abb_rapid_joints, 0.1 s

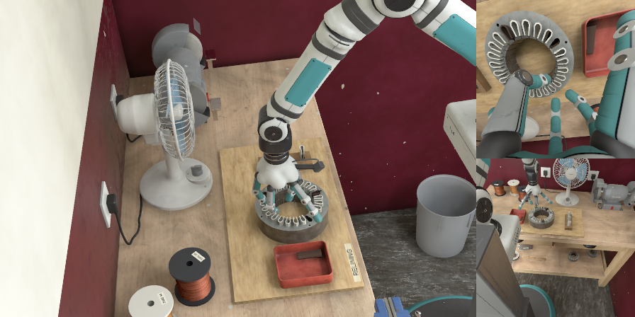R joints 12 42 106 0 32 -35, 560 -104 125, 0 0 -100, 92 40 0, 36, tips 0 -26 147, 112 -36 129, 16 21 147, -15 21 147, -110 -35 132. Torso joints 879. Camera 707 1025 1288, -4 -75 -66, -99 13 -9
MoveAbsJ [11.8,42.1,106.4,-0.1,31.7,-35.0], vmax, fine, tool0;
g_MoveTo 36.3;
Set_thumb [0.0,-26.4,146.8];
Set_index [112.2,-36.3,129.4];
Set_middle [15.6,20.9,146.7];
Set_ring [-15.2,21.1,146.6];
Set_little [-109.7,-35.5,132.1];
Set_torso [878.8];

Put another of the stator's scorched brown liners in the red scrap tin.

MoveAbsJ [15.4,43.6,103.2,0.1,33.0,-15.3], vmax, fine, tool0;
g_MoveTo 36.2;
Set_thumb [0.0,-27.0,146.6];
Set_index [112.3,-36.3,129.2];
Set_middle [15.0,20.6,146.8];
Set_ring [-14.8,20.6,146.5];
Set_little [-113.2,-36.6,128.6];
